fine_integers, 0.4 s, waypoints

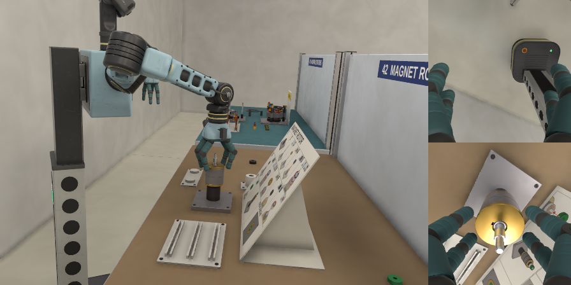R 291 -453 980, 0 0 -100, 100 2 0, 58, tips 18 -37 131, 19 37 131, -19 37 131, -19 -37 131. L 310 350 1076, 0 0 -100, 0 -100 0, 112, tips 19 66 131, 19 -66 131, -19 -66 131, -19 66 131. Base. Camera -195 -1451 1314, 42 88 -23, 91 -42 5
29086,-45258,98015,-21977,-22406,35,5807,1844,-3697,13052,1857,3729,13106,-1857,3715,13098,-1857,-3706,13065,30962,35001,107606,-31398,-3,8,11170,1857,6610,13105,1857,-6606,13105,-1857,-6606,13105,-1857,6613,13102,0,0,0

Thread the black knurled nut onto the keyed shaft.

29089,-45289,99538,-21981,-22412,43,5850,1834,-3680,13053,1857,3828,13104,-1857,3729,13102,-1857,-3740,13055,30956,35009,107607,-31403,-3,16,11170,1857,6610,13105,1857,-6606,13105,-1857,-6606,13105,-1857,6613,13102,-1,-3,1
